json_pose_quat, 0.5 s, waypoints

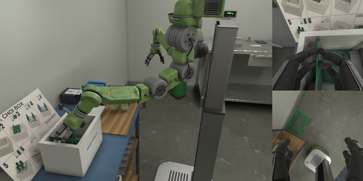R 361 -485 187, 10 -11 -99, -77 -64 -1, 126, tips 18 -74 147, 18 74 147, -18 74 147, -18 -74 147. L 524 580 167, 58 20 -79, 14 -98 -14, 0, tips 18 8 146, 18 -7 146, -18 -8 146, -18 8 146. Base. Camera -26 1199 759, 28 -86 -44, -95 -31 -1
{"right": {"position": [0.361, -0.485, 0.187], "rotation": [0.027, 0.902, -0.425, 0.070], "gripper": 0.126, "thumb": [0.018, -0.074, 0.147], "index": [0.018, 0.074, 0.147], "middle": [-0.018, 0.074, 0.147], "ring": [-0.018, -0.074, 0.147]}, "left": {"position": [0.524, 0.580, 0.167], "rotation": [0.090, -0.945, -0.044, -0.311], "gripper": 0.000, "thumb": [0.018, 0.008, 0.146], "index": [0.018, -0.007, 0.146], "middle": [-0.018, -0.008, 0.146], "ring": [-0.018, 0.008, 0.146]}, "base": [0.000, 0.000, 0.000]}

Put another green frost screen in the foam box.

{"right": {"position": [0.361, -0.486, 0.186]}, "left": {"position": [0.524, 0.580, 0.172], "gripper": 0.014, "thumb": [0.018, 0.016, 0.146], "index": [0.018, -0.015, 0.147], "middle": [-0.018, -0.014, 0.146], "ring": [-0.018, 0.014, 0.146]}}
